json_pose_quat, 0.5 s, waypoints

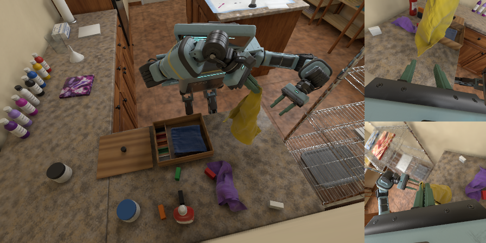R 551 24 1326, 32 67 -67, 69 -65 -32, 2. L 497 227 1091, 24 -78 -57, -95 -30 1, 45. Base. Camera 932 -287 1763, -57 7 -82, 19 98 -5
{"right": {"position": [0.551, 0.024, 1.326], "rotation": [0.285, -0.862, -0.306, -0.288], "gripper": 0.002}, "left": {"position": [0.497, 0.227, 1.091], "rotation": [0.277, 0.716, -0.524, 0.370], "gripper": 0.045}, "base": [0.000, 0.000, 0.000]}

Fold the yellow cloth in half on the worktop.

{"right": {"position": [0.555, 0.013, 1.326], "rotation": [0.171, -0.873, -0.359, -0.285], "gripper": 0.000}}
